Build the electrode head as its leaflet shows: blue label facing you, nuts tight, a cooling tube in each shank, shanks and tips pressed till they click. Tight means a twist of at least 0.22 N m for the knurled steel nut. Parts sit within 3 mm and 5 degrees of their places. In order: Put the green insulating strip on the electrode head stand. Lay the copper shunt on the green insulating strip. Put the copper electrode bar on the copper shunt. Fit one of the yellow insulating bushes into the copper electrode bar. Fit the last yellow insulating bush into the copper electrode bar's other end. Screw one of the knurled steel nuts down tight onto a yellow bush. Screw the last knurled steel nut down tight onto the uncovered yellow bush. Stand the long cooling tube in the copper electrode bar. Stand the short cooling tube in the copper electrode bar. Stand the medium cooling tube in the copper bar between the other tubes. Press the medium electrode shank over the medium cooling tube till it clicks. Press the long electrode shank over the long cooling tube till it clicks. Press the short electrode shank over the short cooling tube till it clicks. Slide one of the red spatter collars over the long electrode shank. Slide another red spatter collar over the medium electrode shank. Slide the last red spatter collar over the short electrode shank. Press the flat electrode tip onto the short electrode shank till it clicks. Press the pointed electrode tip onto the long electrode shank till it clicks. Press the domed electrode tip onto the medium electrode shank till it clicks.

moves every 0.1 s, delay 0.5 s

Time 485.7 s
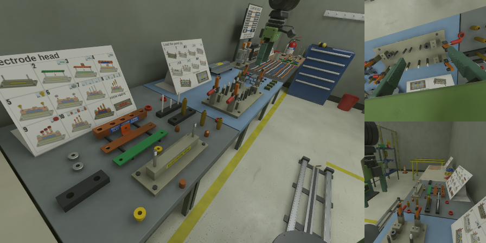C534 R598547458500600500439500421104e645405388

hold
R497499499500502500500
R492497497500504500460
R484495494500508500460
R475493491500513500460
R469494489500517500466
R466495488500518500500
R466497488500518500500
R465498488500518500500
R465498487500518501500
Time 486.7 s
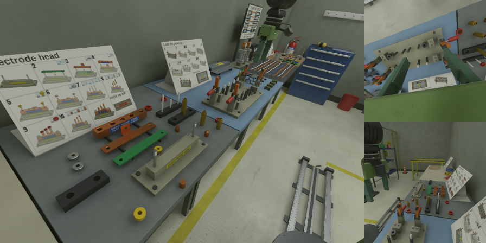C534 R591545456500600500430500429070e643405386

R465498488500518501500
R465498488500518500500
R464499488500518500500
R465499487500518501500
R466498488500519501500
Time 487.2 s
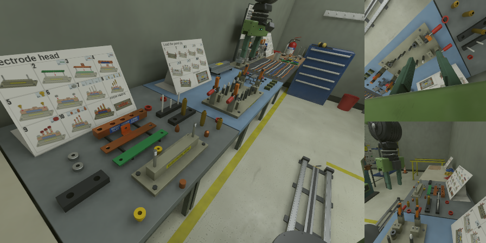C534 R575543450501600500412501453050e635407384

R465498488500518500500
R464498488500518500500
R465498487500518501500
R466499487500518501500
R465499488500518500500
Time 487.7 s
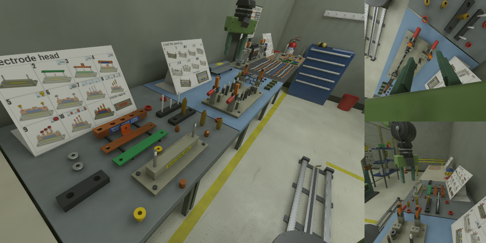C534 R554542443500600500401500490050e623410381

R465498488500518500500
R467498489500517501500
R471499489500515501500
R478499492500511501500
R486499495499507500500
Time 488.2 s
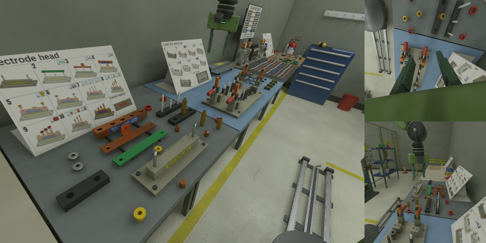C534 R537541438500600500402500520050e615414380

R493499498499504500500
hold
hold
hold
hold
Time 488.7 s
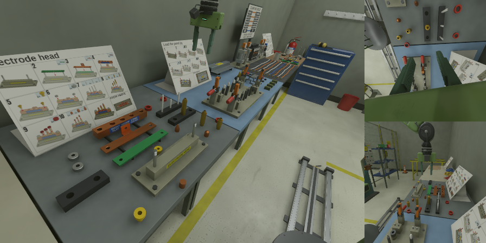C534 R521540433500600500411500546050e605419378

B500502500
B500508499
B500517497
B500525496
B500533495
B500540493
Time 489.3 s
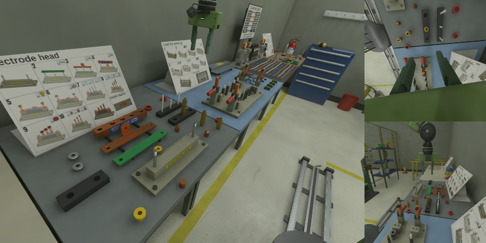C534 R520540432500600500412500547050e604419378

B500547492
B500552492
B499557491
B498561490
B498564489
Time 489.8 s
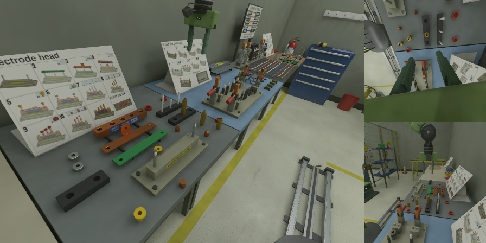C534 R515540427500600500412500548050e599419371

B498566489
B497567489
B496567489
B496566489
B496564490
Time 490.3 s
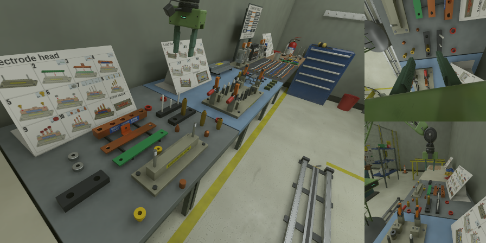C534 R500540407500600500414500551050e580419347

B496560490
B495556491
B495551492
B496545493
B496538494
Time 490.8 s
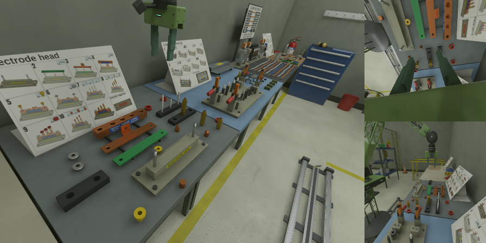C534 R483540386500600500416500555050e560419323

B496531495
B497523496
B499515497
B500507499
hold
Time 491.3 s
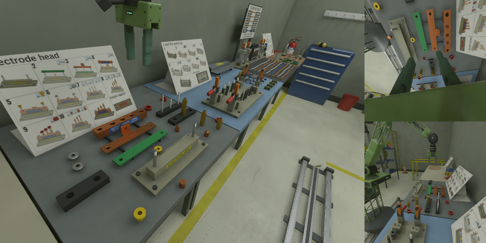C534 R470540369500600500418500557050e546419304

hold
hold
hold
hold
R501508500
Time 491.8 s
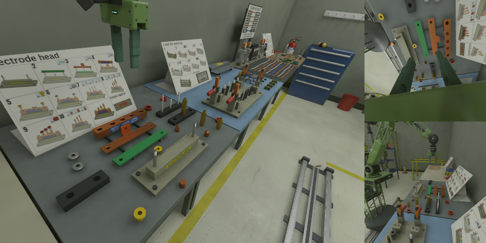C534 R466540364500600500419500558050e542419299

R502518500
R504533500
R506543500
R507551500
R507553500
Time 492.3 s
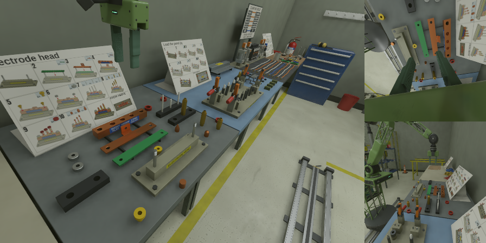C534 R466540364500600500419500558050e543419299

R507553500
R507553499500501500500
R506553499
R506552500
R506548500
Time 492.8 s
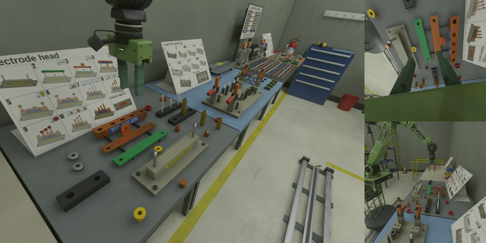C534 R469564364500600500419500558050e536426306

R505541499
R502529499
R501518500
R500508500
hold
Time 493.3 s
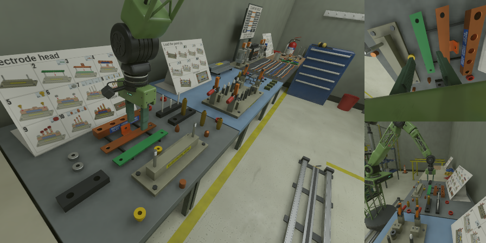C534 R472590364500600499419500559050e528436314

hold
hold
R500507499501500500500
R500515499
R500522499
